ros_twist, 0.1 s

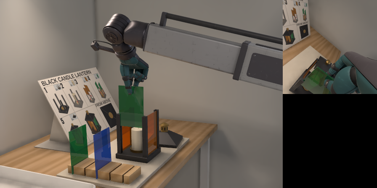R 756 78 1034, 1 1 -100, 18 -98 0, 0, tips 15 42 121, 23 53 121, 6 53 122, -8 29 64, -17 31 56. Camera 39 1018 1256, 57 -80 -20, -81 -58 -2

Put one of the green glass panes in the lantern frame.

twist: {linear: {x: -0.004, y: 0.001, z: -0.188}, angular: {x: 0.00, y: 0.00, z: 0.00}}
gripper: {position: 0.000}
thumb: {thumb_x: 0.000, thumb_y: 0.000, thumb_z: 0.000}
index: {index_x: 0.000, index_y: 0.000, index_z: 0.000}
middle: {middle_x: 0.000, middle_y: 0.000, middle_z: 0.000}
ring: {ring_x: 0.000, ring_y: 0.000, ring_z: 0.000}
little: {little_x: 0.000, little_y: 0.000, little_z: 0.000}
